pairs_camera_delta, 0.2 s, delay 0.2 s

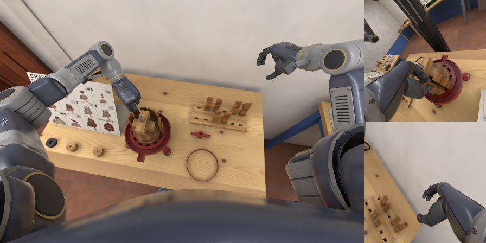R 297 -186 567, -5 26 96, -29 -93 23, 45, tips 15 16 125, 24 77 125, 7 77 125, -10 41 66, -21 39 60. L -220 -62 700, 6 45 89, -59 -71 39, 5, tips 15 -35 125, 23 -54 126, 7 -55 125, -10 -43 56, -22 -42 51. Base. Head -5 65. Camera 844, 0 -42 -91

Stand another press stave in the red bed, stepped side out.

R: position x=+0 y=+0 z=+0 grip=-1 index index_x=+0 index_y=+0 index_z=+0 middle middle_x=+0 middle_y=+0 middle_z=+0 ring ring_x=+0 ring_y=+0 ring_z=-1 little little_x=-1 little_y=+0 little_z=+0 | L: position x=+1 y=+1 z=+0 rotation rx=+0.5 ry=+0.6 rz=+0.2 grip=-5 thumb thumb_x=+3 thumb_y=-20 thumb_z=-7 index index_x=-3 index_y=+13 index_z=-6 middle middle_x=-1 middle_y=+9 middle_z=-5 ring ring_x=+0 ring_y=+1 ring_z=+0 little little_x=+0 little_y=+0 little_z=+0 | base forward=+0 left=+0 turn_left=+0.0
